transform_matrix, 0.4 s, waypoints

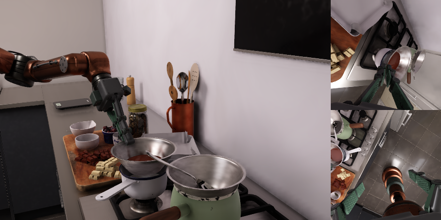R 510 25 1312, 0 0 -100, 0 -100 0, 138. L 608 425 1066, 58 -34 -74, 64 -37 67, 5. Camera 1047 -319 1388, -38 89 -27, 92 39 -2
right matrix: 1.000 0.001 -0.002 0.510 0.001 -1.000 -0.001 0.025 -0.002 0.001 -1.000 1.312; gripper: 0.138
left matrix: 0.502 0.641 0.580 0.608 0.865 -0.372 -0.337 0.425 0.000 0.671 -0.741 1.066; gripper: 0.005

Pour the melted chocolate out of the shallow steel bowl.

right matrix: 1.000 0.001 -0.001 0.510 0.001 -1.000 0.000 0.024 -0.001 0.000 -1.000 1.312
left matrix: 0.502 0.635 0.586 0.606 0.865 -0.371 -0.339 0.437 0.002 0.677 -0.736 1.108; gripper: 0.000
